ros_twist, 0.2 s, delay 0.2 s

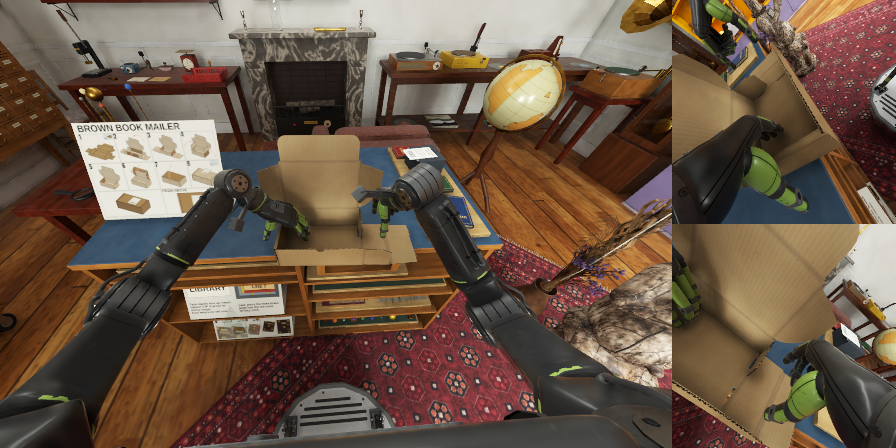R 517 -152 950, 0 2 -100, 100 4 0, 51, tips 15 4 126, 17 92 127, 5 48 98, -10 38 81, -21 36 67. L 541 115 873, 7 8 -99, -3 100 8, 96, tips 15 12 123, 21 -106 124, 4 -106 125, -13 -107 121, -28 -104 102. Base. Head -4 47. Camera 103 -5 1392, 68 -5 -73, -7 -100 0

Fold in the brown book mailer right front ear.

right_twist: {linear: {x: 0.000, y: 0.000, z: 0.000}, angular: {x: 0.00, y: 0.00, z: 0.00}}
right_gripper: {position: 0.096}
right_thumb: {thumb_x: 0.000, thumb_y: 0.000, thumb_z: 0.000}
right_index: {index_x: 0.000, index_y: 0.006, index_z: -0.003}
right_middle: {middle_x: 0.002, middle_y: 0.029, middle_z: -0.004}
right_ring: {ring_x: 0.002, ring_y: 0.021, ring_z: -0.003}
right_little: {little_x: 0.000, little_y: 0.065, little_z: -0.011}
left_twist: {linear: {x: 0.000, y: 0.000, z: 0.000}, angular: {x: 0.00, y: 0.00, z: 0.00}}
left_gripper: {position: 0.096}
left_thumb: {thumb_x: 0.000, thumb_y: 0.000, thumb_z: 0.000}
left_index: {index_x: 0.000, index_y: 0.000, index_z: 0.000}
left_middle: {middle_x: 0.000, middle_y: 0.000, middle_z: 0.000}
left_ring: {ring_x: 0.000, ring_y: 0.000, ring_z: 0.000}
left_little: {little_x: 0.000, little_y: 0.000, little_z: 0.000}
cmd_vel: {linear: {x: 0.000, y: 0.000}, angular: {z: 0.00}}
head: {pan: 0.00, tilt: 0.00}
